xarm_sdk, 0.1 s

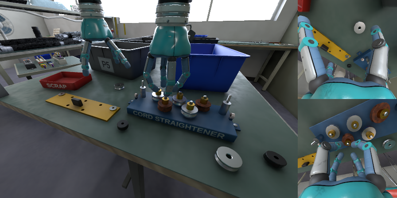R 403 86 90, 0 1 -100, -91 -42 0, 30, tips 0 -22 123, 22 0 123, 0 22 123, -22 0 123. L 448 308 109, -1 -1 -100, 100 -1 -1, 126, tips 0 73 123, 93 0 111, 0 -72 123, -93 0 111. Base. Head 22 32. Camera 161 33 212, 78 31 -54, 37 -93 0
right.set_servo_cartesian([403.1, 86.2, 90.1, 179.9, 0.5, -65.5])
right.set_gripper_position(203)
right.move_thumb(0.0, -21.9, 123.1)
right.move_index(21.5, 0.0, 123.2)
right.move_middle(0.0, 21.6, 123.0)
right.move_ring(-21.6, 0.0, 123.0)
left.set_servo_cartesian([447.6, 307.9, 108.7, -179.6, 0.5, 89.7])
left.set_gripper_position(850)
left.move_thumb(0.0, 72.5, 123.3)
left.move_index(93.0, 0.0, 111.3)
left.move_middle(0.0, -72.3, 123.1)
left.move_ring(-92.8, 0.0, 111.4)
base.move(0.0, 0.0, 0.0)
head.move(21.7, 32.4)

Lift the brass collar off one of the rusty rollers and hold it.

right.set_servo_cartesian([404.7, 84.4, 84.7, 179.9, 0.5, -65.5])
right.set_gripper_position(206)
right.move_thumb(0.0, -22.0, 123.1)
right.move_index(21.6, 0.0, 123.1)
right.move_middle(0.0, 22.1, 122.9)
right.move_ring(-21.9, 0.0, 122.9)
left.set_servo_cartesian([447.4, 307.8, 108.8, -179.6, 0.5, 89.7])
left.set_gripper_position(770)
left.move_thumb(0.0, 62.0, 123.3)
left.move_index(96.0, 0.0, 108.5)
left.move_middle(0.0, -62.3, 123.1)
left.move_ring(-96.5, 0.0, 108.0)
base.move(-0.1, 0.0, 0.0)
